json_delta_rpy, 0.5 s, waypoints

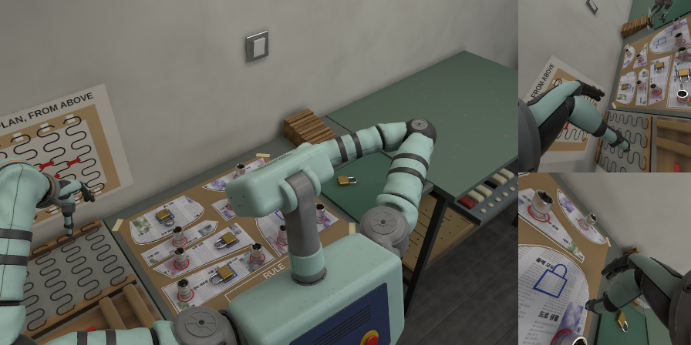R 498 -268 896, -3 -14 -99, 98 -22 0, 53, tips 13 6 104, 17 72 105, 3 72 105. L 465 329 1142, 0 0 -100, -77 64 0, 81, tips 13 10 103, 18 -89 104, 3 -90 105. Base. Camera -291 334 1800, 65 -39 -65, -53 -84 -3

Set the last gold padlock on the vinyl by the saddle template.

{"right": {"position": {"x": 2.3, "y": -172.8, "z": -1.0}, "rotation": {"roll": 7.1, "pitch": -1.6, "yaw": -12.1}, "thumb": {"thumb_x": -0.3, "thumb_y": -0.2, "thumb_z": 0.0}, "index": {"index_x": 0.0, "index_y": 0.2, "index_z": 0.0}, "middle": {"middle_x": 0.0, "middle_y": 0.2, "middle_z": 0.0}}, "left": {"position": {"x": 0.2, "y": -0.1, "z": 0.0}, "rotation": {"roll": 0.1, "pitch": 0.0, "yaw": 0.0}}, "base": {"forward": 0.1, "left": 0.1, "turn_left": 0.0}}
